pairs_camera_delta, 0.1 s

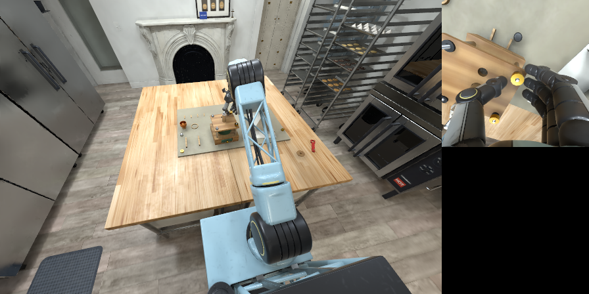R 79 -273 1137, 0 63 77, 80 -46 38, 33, tips 0 -29 176, 30 27 178, 0 28 178, -30 27 178. Base. Camera 1792, 0 -64 -77

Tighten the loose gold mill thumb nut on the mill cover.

position x=+4 y=-2 z=+1 rotation rx=+0.0 ry=-14.7 rz=-17.8 grip=+1 thumb thumb_x=+0 thumb_y=+1 thumb_z=+0 index index_x=+0 index_y=+0 index_z=+0 middle middle_x=+0 middle_y=+0 middle_z=+0 ring ring_x=+0 ring_y=-1 ring_z=+0
